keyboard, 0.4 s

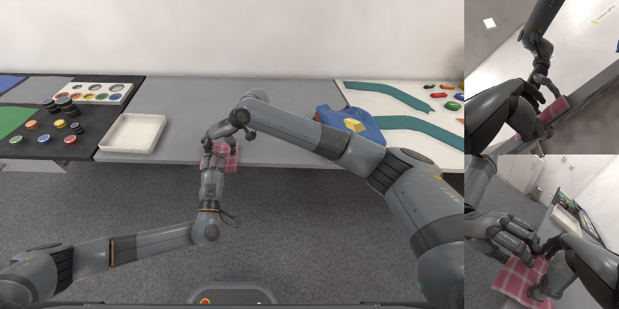R -41 496 434, 1 100 0, -99 1 12, 67, tips 16 5 124, 27 88 125, 6 89 125, -16 89 121. L -44 516 387, 4 34 94, -2 94 -34, 46, tips 17 -16 124, 26 -78 125, 6 -79 125, -15 -79 121. Base. Head 0 50. Camera 1295, 0 77 64, 100 0 0

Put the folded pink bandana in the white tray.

R> x1 middle 0 -1 -1 L> r6 s1 k1 x24 thumb 0 -7 -1 index -1 7 0 middle 0 5 0 ring 0 5 0
